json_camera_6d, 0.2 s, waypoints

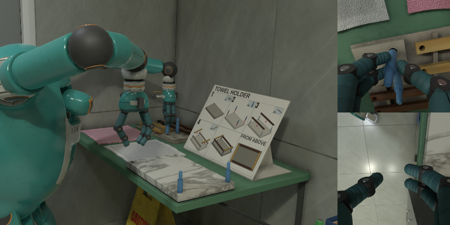R -102 81 1201, -2 98 21, 84 -10 54, 29, tips 0 -24 145, 12 23 146, -12 23 146. L -5 40 1868, -4 98 21, -33 -21 92, 5, tips 0 11 144, 12 -12 146, -12 -11 146. Base. Camera 507, 3 -98 -21
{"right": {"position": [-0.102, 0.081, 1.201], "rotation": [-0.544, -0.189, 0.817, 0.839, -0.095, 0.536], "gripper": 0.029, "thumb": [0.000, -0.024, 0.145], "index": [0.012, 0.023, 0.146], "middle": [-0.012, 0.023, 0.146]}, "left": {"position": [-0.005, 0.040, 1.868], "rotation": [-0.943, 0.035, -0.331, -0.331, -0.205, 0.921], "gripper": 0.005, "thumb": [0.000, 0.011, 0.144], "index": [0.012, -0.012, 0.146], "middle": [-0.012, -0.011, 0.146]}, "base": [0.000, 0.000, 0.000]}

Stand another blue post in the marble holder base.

{"right": {"position": [-0.102, 0.081, 1.201], "rotation": [-0.544, -0.190, 0.817, 0.839, -0.095, 0.536], "gripper": 0.030, "thumb": [0.000, -0.024, 0.145], "index": [0.012, 0.023, 0.146], "middle": [-0.012, 0.023, 0.146]}, "left": {"position": [-0.011, 0.026, 1.838], "rotation": [-0.959, 0.025, -0.283, -0.282, -0.207, 0.937], "gripper": 0.000, "thumb": [0.000, 0.005, 0.142], "index": [0.012, -0.007, 0.144], "middle": [-0.012, -0.007, 0.144]}, "base": [0.000, 0.000, 0.000]}
